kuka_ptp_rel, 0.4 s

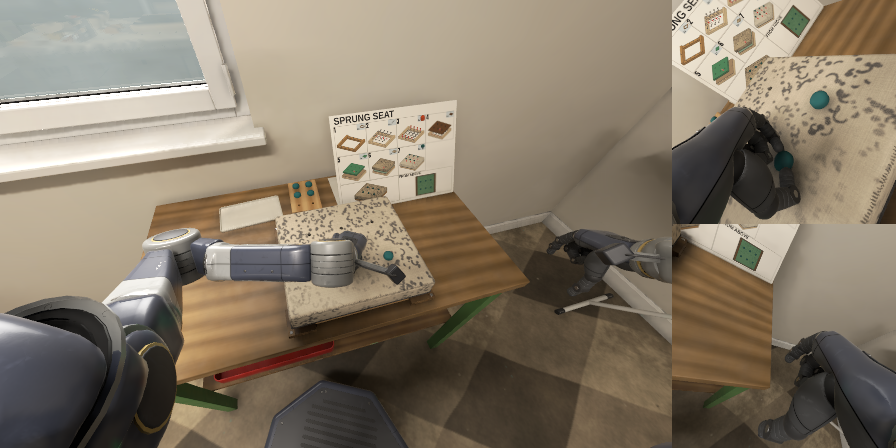R joints 90 73 -77 107 72 -70 9, 448 -392 165, 0 1 -100, 100 7 0, 54, tips 15 0 124, 15 94 125, 6 44 75, -10 41 66, -21 39 59. L joints 30 59 -94 116 21 -91 75, 425 32 79, 5 0 -100, -99 10 -5, 11, tips 17 -28 105, 18 -64 107, 7 -44 73, -10 -40 65, -21 -39 58. Torso joints 513. Base. Head 11 50. Camera 109 14 610, 63 13 -77, 19 -98 0

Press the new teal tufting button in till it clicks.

R: PTP_REL {A1 0.08, A2 0.00, A3 0.01, A4 0.08, A5 0.02, A6 -0.01, A7 0.00}
R: GRIP(54.4)
L: PTP_REL {A1 -0.15, A2 0.23, A3 0.55, A4 0.32, A5 0.40, A6 -0.51, A7 -0.15}
L: GRIP(0.0)
L: SET_thumb({thumb_x -0.2, thumb_y 0.1, thumb_z 1.4})
L: SET_index({index_x -0.4, index_y 1.1, index_z 0.8})
L: SET_middle({middle_x 0.0, middle_y -0.1, middle_z -2.8})
L: SET_ring({ring_x 0.1, ring_y 0.1, ring_z -2.6})
L: SET_little({little_x 0.6, little_y -0.6, little_z -2.7})
